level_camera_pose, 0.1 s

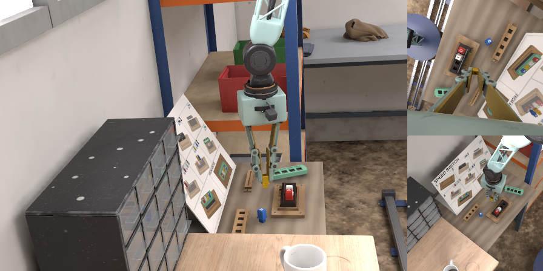R 100 710 1352, -2 100 0, -99 -2 -11, 17. Camera 804, -4 39 92, 99 10 0
R525677588498600500401498489017

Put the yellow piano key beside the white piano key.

R538673587501600500401501510008
